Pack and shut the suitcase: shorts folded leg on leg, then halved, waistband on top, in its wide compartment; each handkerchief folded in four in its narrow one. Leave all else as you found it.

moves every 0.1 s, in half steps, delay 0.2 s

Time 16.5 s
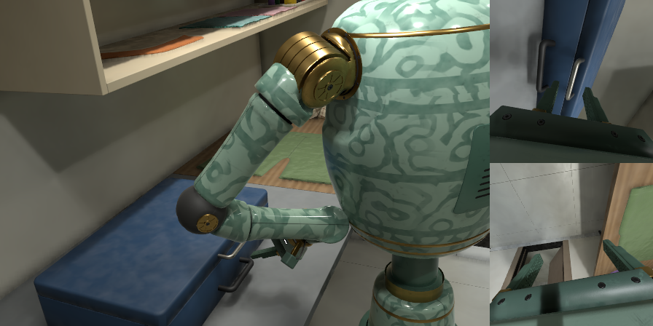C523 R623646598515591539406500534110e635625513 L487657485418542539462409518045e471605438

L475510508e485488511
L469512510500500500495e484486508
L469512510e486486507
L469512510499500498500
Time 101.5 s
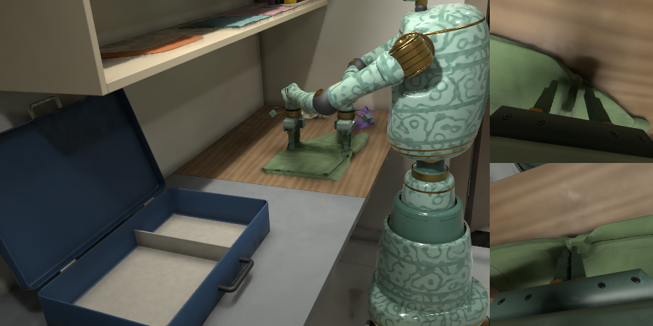C523 R583681677500600500455500410003e608618745 L534681702500600500545500589050e557617633

L500466500499486498500
L498488501497472499500
L498500501497464499500
L499502498497464499500
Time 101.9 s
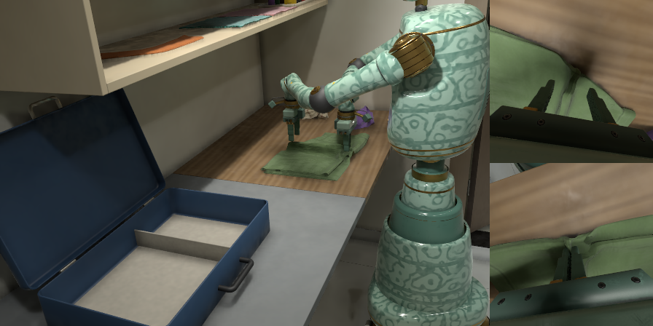C523 R583681677500600500455500410003e608618745 L534673702500600500535500594060e555615633

L500500500499464498500
L498500501497464499500
L498500501497464499500
L498500501497464499500
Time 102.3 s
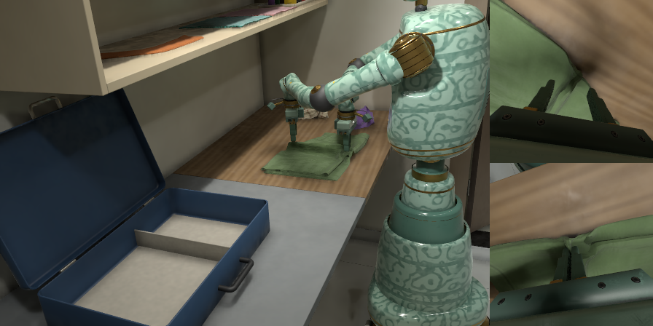C523 R583681677500600500455500410003e608618745 L533674702501600498505502600060e555614634

L499500498499464498500
L500500500499464498500
L500500500497464499500
L498500501497464499500
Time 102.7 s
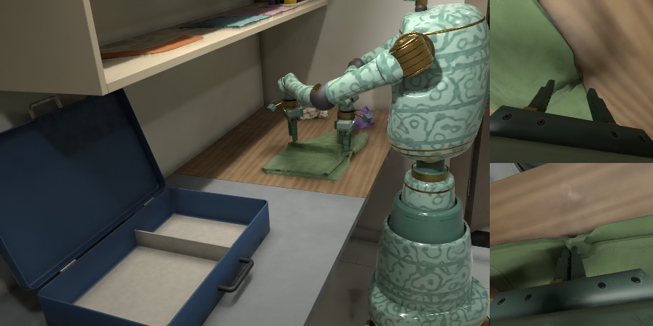C523 R583681677500600500455500410003e608618745 L533674702503600497482503598060e556614635

L498500501497466499500
L498500501497466499500
L498500501499464498500
L498500501499464498500
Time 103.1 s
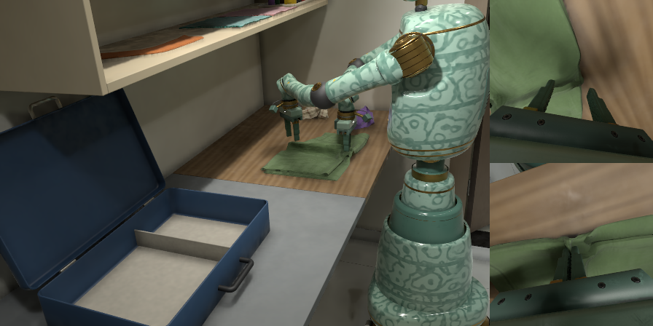C523 R583681677500600500455500410003e608618745 L532674702505600496454506588060e556613637

L500500500497464499500
L500500500497464499500e497492504
L498500501497464499500
L498500501497464499500
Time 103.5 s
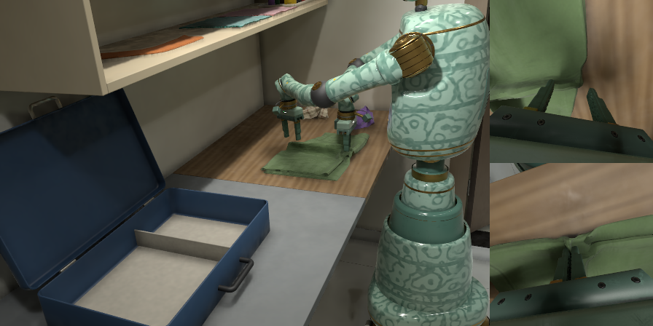C523 R583681677500600500455500410003e608618745 L532675702506600496434507575060e556612638

L501500502499466498500
L498500501500468500500
L499500498498480501500
hold
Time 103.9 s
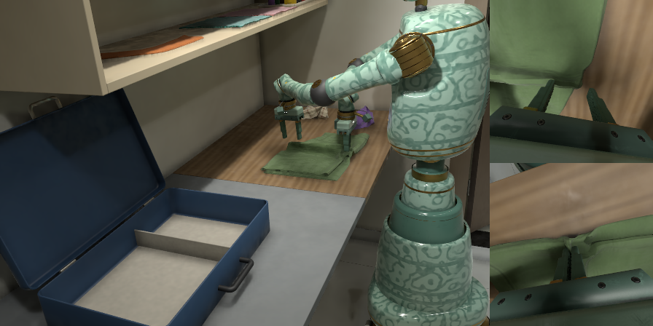C523 R583681677500600500455500410003e608618745 L532675703508600497417508555060e556611638

hold
L500500500500500500500
hold
hold
L502500499500500500510
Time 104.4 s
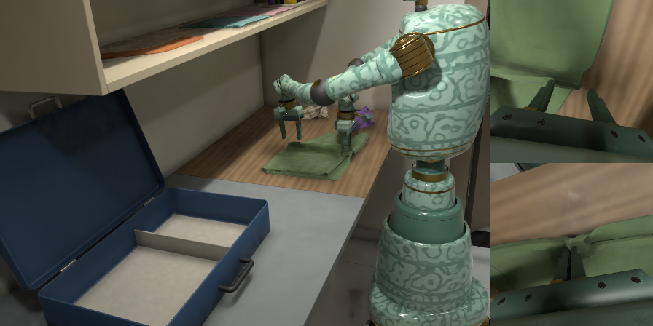C523 R583681677500600500455500410003e608618745 L532675702508600496415509552060e557611639

L503512501499500498500
L504526500499500494500
L507532501498500492500
L505534502497500495500
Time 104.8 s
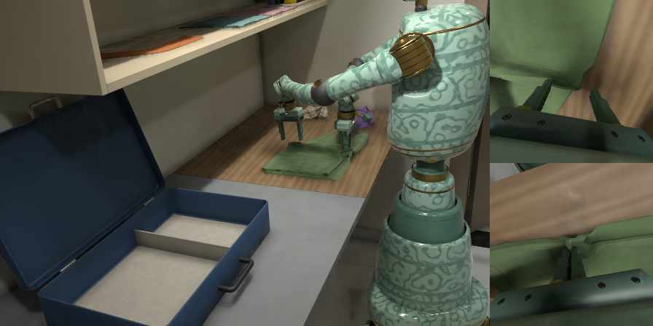C523 R583681677500600500455500410003e608618745 L532679702511599496415512552070e558611641

L504542503
L503546501
L502532499
L500510500
